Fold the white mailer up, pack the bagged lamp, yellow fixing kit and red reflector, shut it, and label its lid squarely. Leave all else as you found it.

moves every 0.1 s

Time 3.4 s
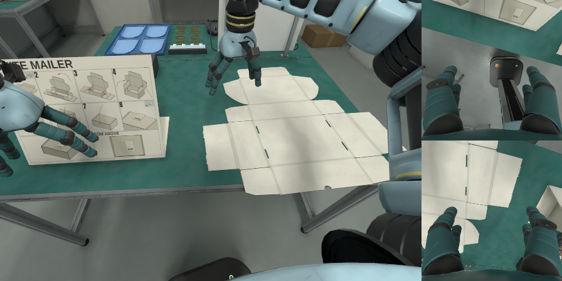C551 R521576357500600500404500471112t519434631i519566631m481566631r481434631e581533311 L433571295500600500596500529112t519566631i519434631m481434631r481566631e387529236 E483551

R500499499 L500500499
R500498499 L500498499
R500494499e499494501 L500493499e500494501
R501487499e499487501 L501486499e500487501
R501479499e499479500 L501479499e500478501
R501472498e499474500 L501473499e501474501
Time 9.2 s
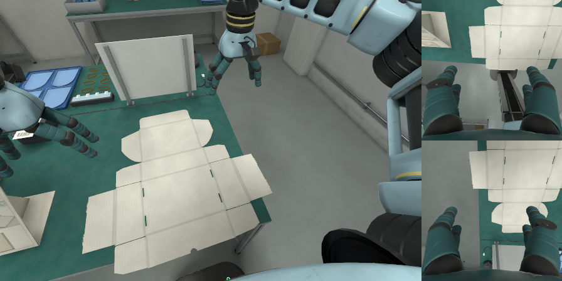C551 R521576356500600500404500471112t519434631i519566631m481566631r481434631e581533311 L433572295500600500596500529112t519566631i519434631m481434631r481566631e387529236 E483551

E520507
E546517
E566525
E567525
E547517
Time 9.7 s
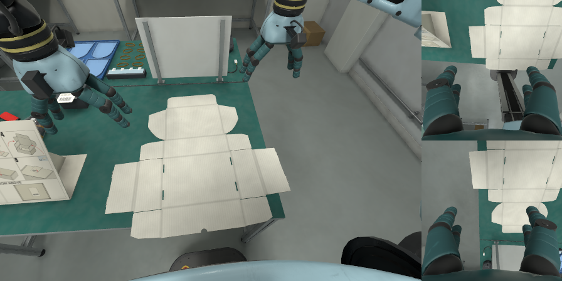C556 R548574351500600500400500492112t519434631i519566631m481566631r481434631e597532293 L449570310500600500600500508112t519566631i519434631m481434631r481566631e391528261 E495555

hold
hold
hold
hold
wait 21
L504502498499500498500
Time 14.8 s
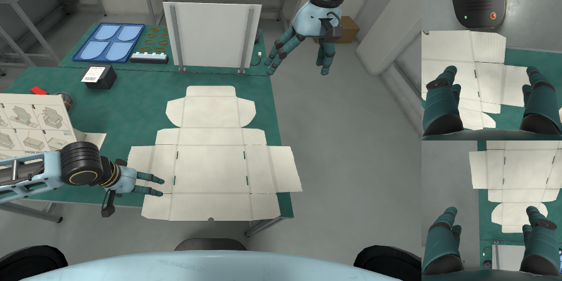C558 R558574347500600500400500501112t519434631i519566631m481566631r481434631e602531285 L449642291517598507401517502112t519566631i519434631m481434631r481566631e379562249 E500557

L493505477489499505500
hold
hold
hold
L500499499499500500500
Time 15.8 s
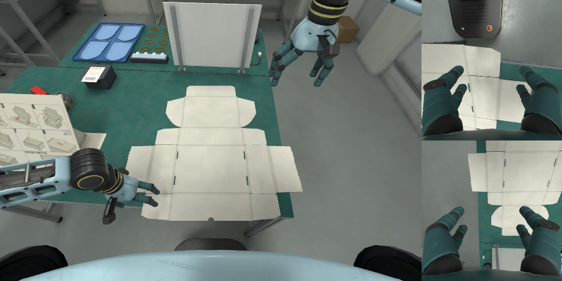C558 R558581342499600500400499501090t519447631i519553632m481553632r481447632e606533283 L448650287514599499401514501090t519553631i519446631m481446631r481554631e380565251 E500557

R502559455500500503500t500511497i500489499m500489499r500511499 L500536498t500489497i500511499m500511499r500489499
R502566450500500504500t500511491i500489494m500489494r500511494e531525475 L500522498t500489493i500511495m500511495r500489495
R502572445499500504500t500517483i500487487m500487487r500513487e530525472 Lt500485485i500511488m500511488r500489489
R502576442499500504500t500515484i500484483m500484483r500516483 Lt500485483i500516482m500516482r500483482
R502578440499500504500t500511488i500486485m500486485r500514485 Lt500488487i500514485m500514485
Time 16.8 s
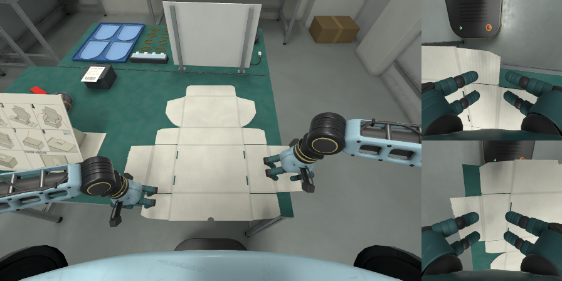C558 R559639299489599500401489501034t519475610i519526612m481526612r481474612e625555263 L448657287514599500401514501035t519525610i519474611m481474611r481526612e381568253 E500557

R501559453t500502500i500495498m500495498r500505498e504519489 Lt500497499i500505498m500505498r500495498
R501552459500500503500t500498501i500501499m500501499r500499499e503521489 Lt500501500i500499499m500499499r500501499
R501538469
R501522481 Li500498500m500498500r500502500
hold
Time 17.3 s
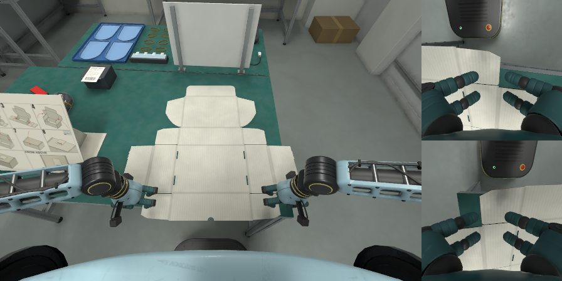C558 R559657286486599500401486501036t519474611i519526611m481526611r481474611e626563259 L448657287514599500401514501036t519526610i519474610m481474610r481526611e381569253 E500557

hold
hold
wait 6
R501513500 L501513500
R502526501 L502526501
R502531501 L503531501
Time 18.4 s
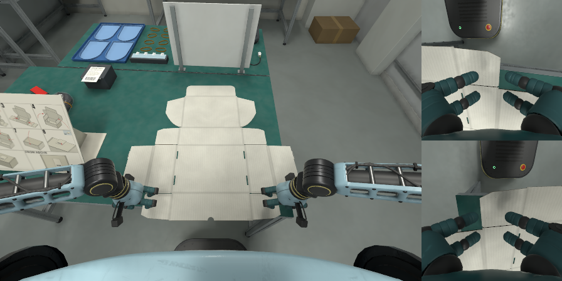C557 R560660286486599500401486501036t519474611i519526611m481526611r481474611e626564260 L448660287514599500401514501036t519526610i519474610m481474610r481526611e381570255 E500557

R501527500 L502527501
R500521500e495512505 L502521500
R499516498e496511503 L501516498
R499510498e497509501 L501510498
R499505499 L501505499
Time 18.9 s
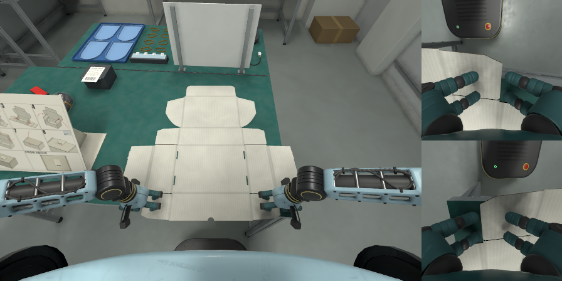C558 R560669286486599500401486501036t519474611i519526611m481526611r481474611e624569263 L449669287514599499401514501036t519526610i519474610m481474610r481526611e384575257 E500557

hold
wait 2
R500502500 L500502499
R500503500 L500503499
hold
hold
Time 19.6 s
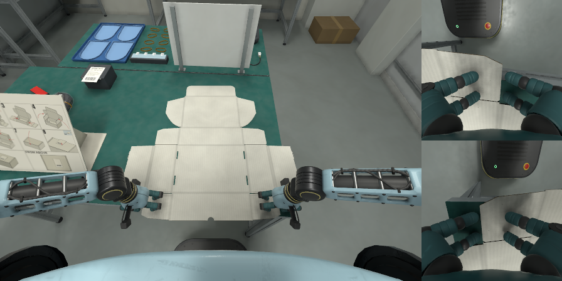C557 R560670286487599500401487501036t519474610i519526611m481526611r481474610e623569263 L449670288514599500401514501036t519526610i519474610m481474610r481525609e384575258 E500557

hold
R496502500 L504501499r500502502
R492501500r500499501 L508500499
R489501499 L511500499
R488501499 L512501499r500502502
R491501499 L509500499r500502502
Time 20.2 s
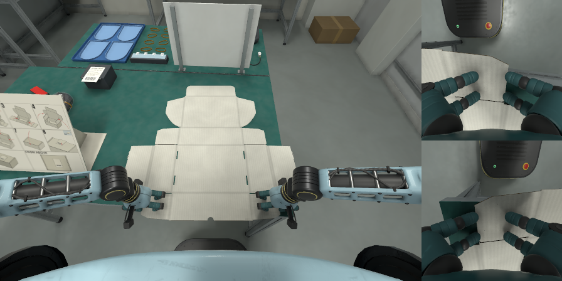C558 R557670286487599500401487501036t519474611i519526611m481526611r481474611e622570265 L451670288513599500401513500036t519526610i519474610m481474610r481526610e385576259 E500557

R493500499 L507499499
R494497499 L506496499
R495492499 L505492499
R494484499t500502499i500498499m500498499r500503499 L506484499t500499500i500501500m500501500
R493476499t500505497i500494497m500494497r500508496 L508475499t500496498i500504499m500504499r500495498
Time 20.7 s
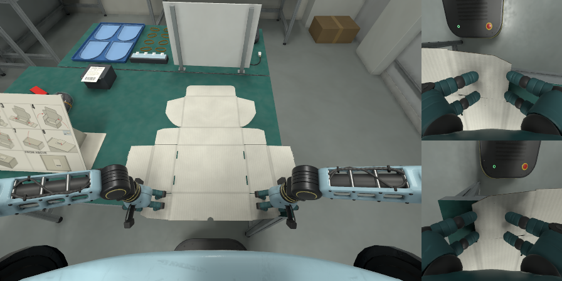C558 R557667286487599500401487501038t519471613i519526610m481526610r481472613e623569264 L452667287513599500401513501038t519529613i519474610m481474610r481529613e385576258 E500557

R489470499t500509495i500490495m500490495r500512493 L511469498t500493496i500508496m500508496r500490495
R485467499t500511494i500489495m500489495r500515492 L516467499t500489494i500512494m500512494r500484492
R479467499t500508496i500495498m500495498r500511495 L522467499
R475470499t500503499i500503502m500503502r500505498 L525470499t500494497i500502499m500502499r500490496
R479480499t500501501i500506503m500506503r500503500 L522480499t500499500i500494503m500494503r500497500
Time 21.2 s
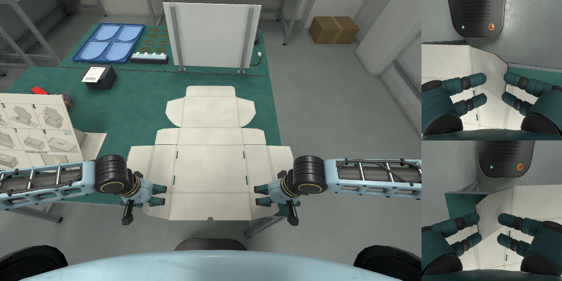C557 R552654287487599501401487501025t519476609i519517606m481517606r481476609e624566264 L457654288513599500401513500022t519523609i519485605m481485605r481523608e384573260 E500557

Rt500500501r500501501 Lt500501502
Rt500500501i500504502m500504502r500501501 Lr500500502
Rt500500501i500503501m500503501r500500501 Lt500501501i500496501m500496501r500500501
Rt500500501i500503501m500503501 L504502499i500497501m500497501
Rt500500501r500500501 Lt500500501i500497501m500497501r500500501
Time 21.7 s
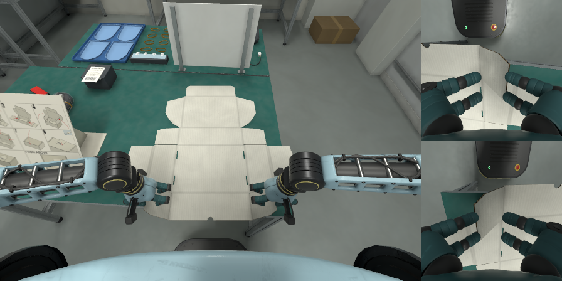C557 R549651287487599500401487501033t519474610i519523609m481523609r481474610e623566266 L459651288513599500401513500032t519526610i519477609m481477609r481526610e385573261 E500557

R492498499500500504500t500500501i500502501m500502501 L509498499499501496500
R481491499500500508500 L520491499499501492500t500500501i500498501m500498501r500500501
R470485499500500514500 L531486499500501486500t500500501e502498505
R461486499500500519500t500501500r500501500 L540485499500500481500t500499500r500499500
R457491499500500522500i500501500m500501500 L544491499500500477500
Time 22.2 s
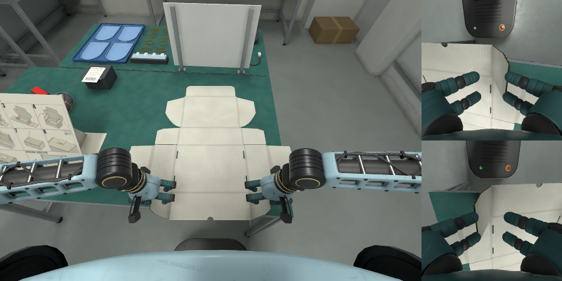C557 R542647287477597500403477501034t519475610i519525610m481525610r481475610e623565267 L467647288523597500403523501034t519525610i519475610m481475610r481525609e385573263 E500557

R456498500500500525500e497507503 L545498499499500475500
R457507500500500525500t500498502 L543507499499501475500t500502502
R459517499500500525500 L541516499500500476500
R465527499500501520500 L535527500500500480500
R473538500 L528537500
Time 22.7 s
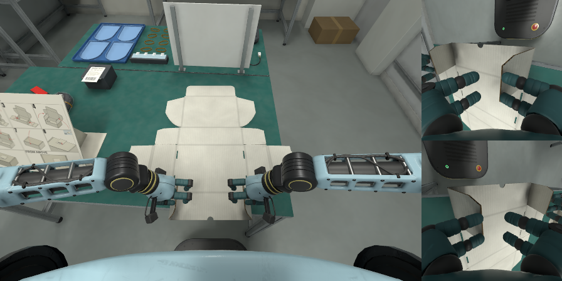C557 R525648287449586500414449501031t519478609i519526610m481526610r481479608e620569269 L484648287551586499414551501032t519523609i519475610m481475610r481522609e388577264 E500557

R480539500t500499500i500496499m500496499r500499501 L521537500t500500499i500504499m500504499r500501500
R489536498501500501500t500498501i500501501m500501501r500497501 L512535498500500499500t500501500i500499500m500499500r500503501
R495531497501500498500 L505531497500500502500i500498501m500498501
R499525498t500498501i500502501m500502501r500496502 L501526498t500502501r500504502
R501518499500500498500i500501500m500501500r500498501 L499518499501500502500
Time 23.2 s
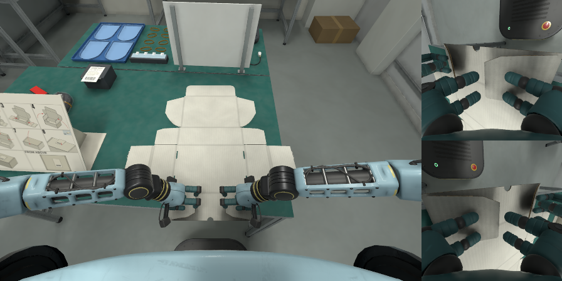C558 R520662286446584501416446501035t519474611i519526611m481526611r481474611e615578272 L489661287554584498416554501035t519526610i519474610m481474610r481525610e393585266 E500557

R501511500r500499500 L499511499
R501500499500500500500 L500500499
R500485499500500502500 L501485499500500498500r500502501
R502473499 L498473499
R508466499500500499500 L492466499500500501500
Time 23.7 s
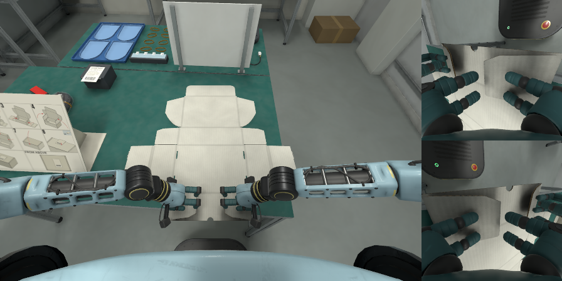C558 R520660286445584500416445501036t519474611i519526611m481526611r481474611e615577272 L489660287554584499416554501036t519526610i519474611m481474611r481527611e392585265 E500557

R517467499500500493500 L483466499500500506500
R527470499500500487500 L473470499500500513500
R536475499500500483500e512475492 L464475499500500517500
R543478499500500480500 L456478499500500520500r500500499
R547478507500500480500 L452478508500500520500r500499499
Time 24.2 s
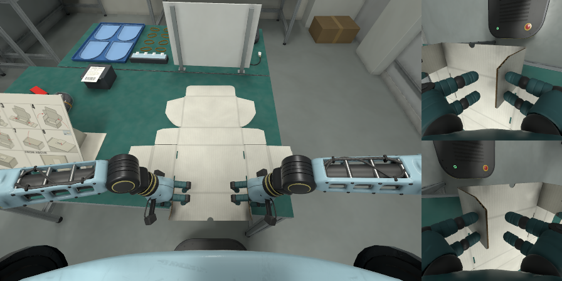C558 R531649286459591501409459501036t519474611i519526611m481526611r481474611e621568268 L478649287541591499409541501036t519526610i519474611m481474611r481527611e387576262 E500557

R548476521500500482500 L451476522500500517500
R544480538500500486500 L457480538500500514500
R535490553499500490500 L466490553499500510500e503489514
R526500562499500493500 L474501562499500507500e511497524
R521507567500500495500 L480507568499500505500
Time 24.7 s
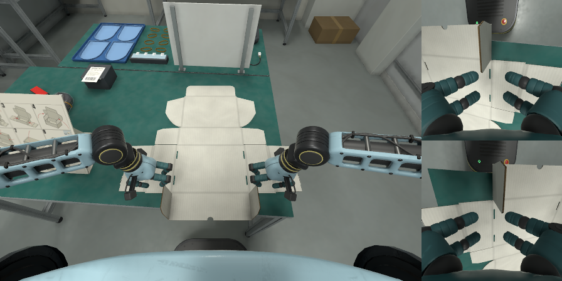C557 R548643301477597500403477501036t519474611i519526611m481526611r481474611e623562267 L461643302524597499403524501036t519526610i519474611m481474611r481526610e385570265 E500557

R518510569500500496500 L482510569500500505500
R518510568501500496500e478503530 L483510569501500505500
R518510568501500496500e475504531 L483510568
R518510568501500496500e471503533 L482510568502500504500
R516515567501500496500e466509534 L484515567502500504500
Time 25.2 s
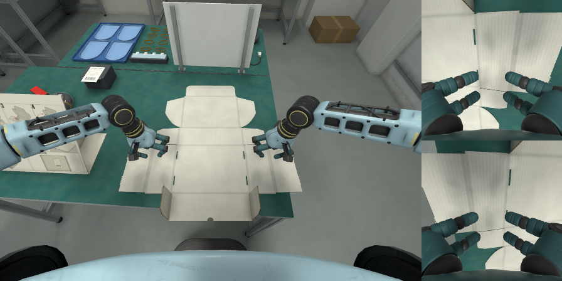C558 R555648328482598499402482501036t519474611i519526611m481526611r481474611e614563278 L454648329518598498402518501036t519526610i519474611m481474611r481526610e394573276 E500557

R514523565502500496500 L486524564
R511531561 L489532560501500503500
R509537556502500497500 L491537556
R506539545 L494538545
R504538530 L497538530502499502500
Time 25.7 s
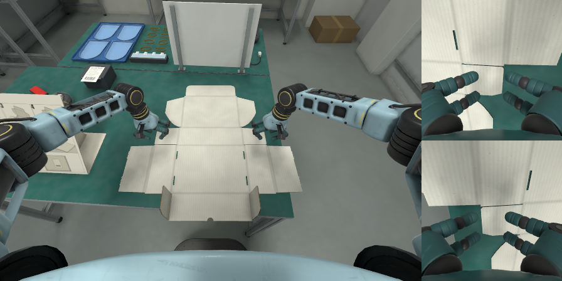C558 R560659352485599499401485501036t519474611i519526611m481526611r481474611e597571290 L450659353515599497401516501036t519526610i519474611m481474611r481526610e412579288 E500557

R501534515 L499533516
R500527505 L500527506
R499519501 L500519500
hold
hold
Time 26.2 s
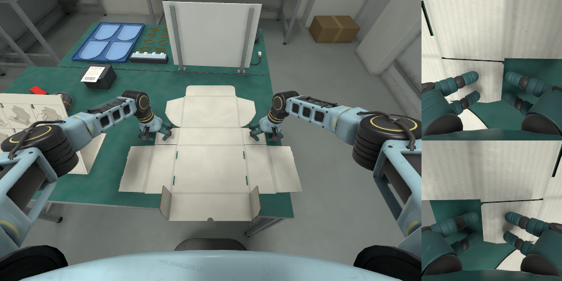C558 R560670357486599500401486501036t519474610i519526611m481526611r481474610e588578292 L450669358514599499401514501036t519526610i519474611m481474611r481526610e421584291 E500557

hold
Lr500501501
L501502499
Lt500501501
Rr500499501
R499502499
R496502499t500499501 L504502499
R492501499 L508501499r500502502
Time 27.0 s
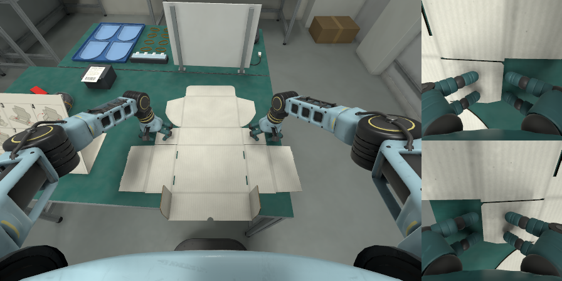C558 R560670357487599500401487501036t519474610i519526611m481526611r481474610e588579293 L450670358514599499401514501036t519526610i519474611m481474611r481526610e422584292 E500557

R489501499 L511501499
R488501499r500499501 L512501498t500501501
R491501498t500499501 L509501498
R493499498 L507500498
R495497498 L506497498
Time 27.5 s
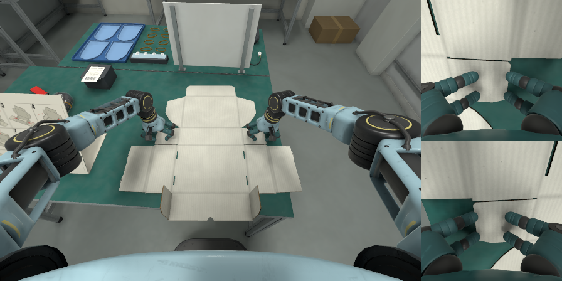C558 R558669358487599501401487501037t519473611i519526611m481526611r481473611e587579293 L452669359513599500401513500037t519527612i519474611m481474611r481527612e423584292 E500557

R495492498 L505493498
R494484498e505489502 L506484498t500499499e494491502
R493475498t500502499e508484502 L508475498t500498498r500498499
R489468498t500502498r500502498e507481503 L511468498t500497497r500498498
R485466497t500503497r500503497 L516466497r500497497
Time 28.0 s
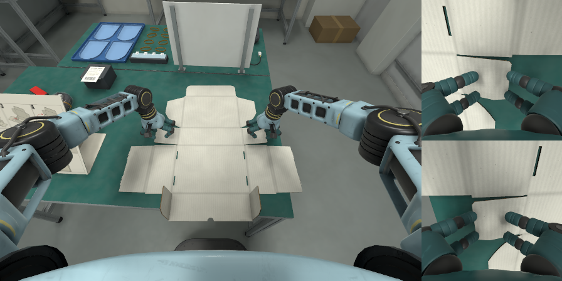C558 R557663357487599501401487501039t519471613i519526611m481526611r481471613e590574293 L454663358513599500401513500039t519528613i519474611m481474611r481529613e419581291 E500557

R479467498 L521467498t500496497
R476470498t500503497r500503497 L524470498t500497497r500497497
R479480499r500503497 L521480499t500497497
R486490499t500502498 L514490499r500498498
hold
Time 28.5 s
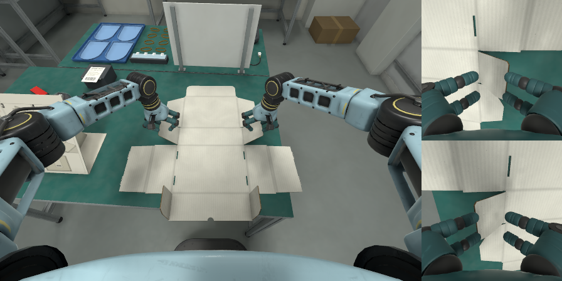C558 R550652357487599501401487501035t519475609i519526611m481526611r481475609e591569295 L460652358513599500401513500035t519525609i519474611m481474611r481525609e418576293 E500557

hold
Rt500500501r500500501 Lt500500501r500501501
Rt500499501r500499501 Lt500501501
R491498498500500503500 L509498499500501497500r500501502
R481490499500500508500t500499501r500499501 L519490499500501492500t500501502r500501502
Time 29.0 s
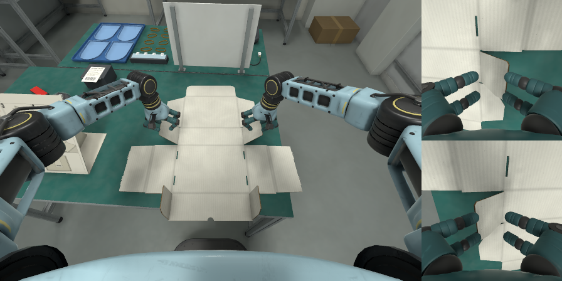C558 R550651357486599500401486501035t519475609i519526611m481526611r481475609e591569295 L460651358514599500401514500035t519525609i519474611m481474611r481525609e418576293 E500557

R470485499500500513500 L531485498500501487500
R461485499500500518500t500499502 L539485499499500482500
R457491499500500522500r500499502 L543491499499500478500t500501501r500501501
R456498499500500525500t500498502r500498502e497515498 L544498499499500476500
R458508499500500525500t500497503 L543508499500501475500t500502502
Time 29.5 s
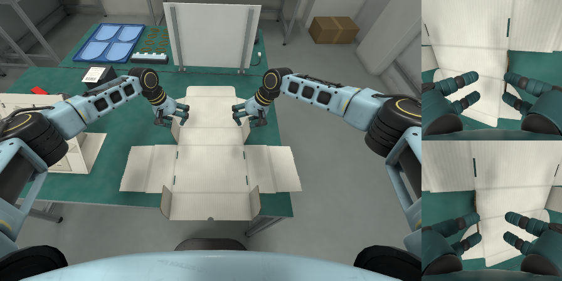C557 R535645358465594501406465500033t519477609i519526611m481526611r481477609e591570295 L475644359535594499406535501034t519524609i519474611m481474611r481524609e419578294 E500557

R460518499499501524500r500496503 L541518499500500476500r500503504
R465529499499501520500t500494504r500494504 L535529499500500480500t500505504r500505505e520523497
R472540499t500492505r500492505 L528539499499500487500t500508505r500508506e526522498
R482545499500500506500t500490505 L521541500500500493500t500505503r500507504e527518500
R488536498501500501500t500497501r500495502 L513535498501500499500t500500499r500504501e525513500
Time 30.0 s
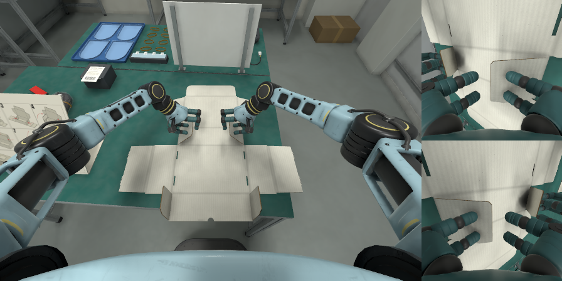C558 R522654357444583499417444501038t519472612i519526611m481526611r481472612e584580293 L489654358556583498417556501038t519528612i519474611m481474611r481527613e427586291 E500557

R494529495502500498500 L505529495501500502500
R498524496501500497500t500500499r500500499 L500524496501500503500
R501518498 L498518498500499503500r500501499
R501512499t500501499 L499512499r500500499
R500499499t500501499r500500499 L500499499500499500500
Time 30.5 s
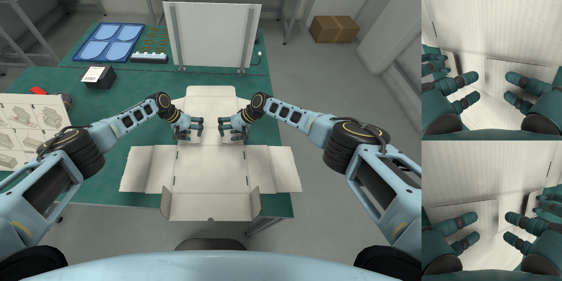C558 R521664357446584500416446501037t519473611i519526611m481526611r481473611e577585293 L489664357554584499416554501037t519526611i519474611m481474611r481527611e433589292 E500557

R499485498501500502500 L501485499500500498500r500501500
R502473499 L498473499
R509465499500500499500 L492465499500500501500
R518465498500500493500r500500499 L482465498500500507500
R528469498500500487500r500500499e521471504 L472469498500500513500
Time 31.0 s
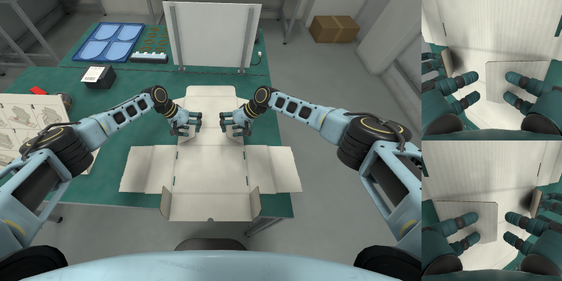C558 R523655357447585501415447501037t519474611i519526611m481526611r481474611e585580293 L487655357553585499415553500037t519526611i519474611m481474611r481527611e426586291 E500557

R536474498500500483500r500500501 L464474499500501517500
R544478499499500480500r500500501 L456477499500501519500r500500499
R546477490499500481500 L455477490500500519500e474475499
R542473474499500483500 L458473474500500517500
R539476458500500486500 L461477457499500514500
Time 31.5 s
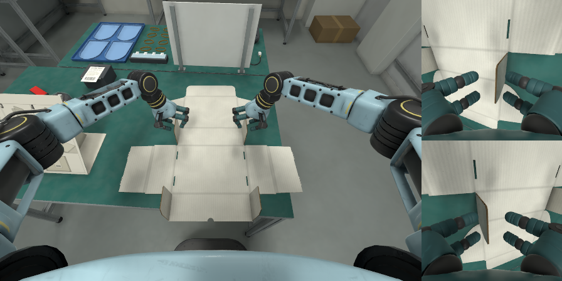C558 R539646354469595501405469501037t519474611i519526611m481526611r481474611e595568292 L471645355531595500405531501037t519526611i519474611m481474611r481526610e415577291 E500557

R539488447500500489500e546478474 L461489447499500511500r500500501
R540502444499500491500 L459502443499500509500
R542512444499500492500 L458512444499500508500
R544519448498500493500 L456519448498500507500
R547525455498500494500 L453525456498501505500
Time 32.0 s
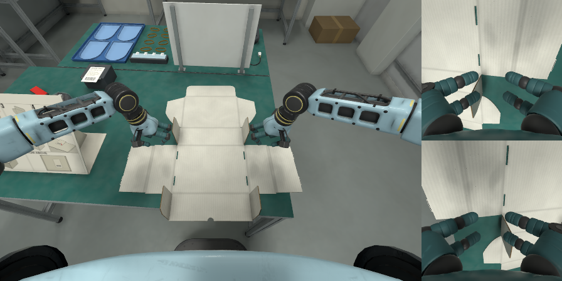C558 R555645334482598502402482501037t519474611i519526611m481526611r481474611e613562280 L455645335518598501402518501037t519526611i519474611m481474611r481526611e396573278 E500557

R551531463 L449531464498501504500
R554535471499499497500 L446535471
R553537477 L447537477499500502500
R549536484e511505482 L452536484
R541533489500500499500 L459533489
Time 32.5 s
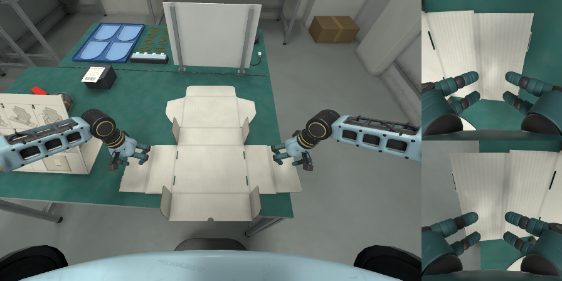C558 R575659323485599500401485501037t519474611i519526611m481526611r481474611e621565269 L434659324514599499401514501037t519526611i519474611m481474611r481526611e387573266 E500557

R533531494 L468530494e498503495
R522527497 L477526497
R512522498 L488522499
R504516499 L496516499
R500509499 L499509499
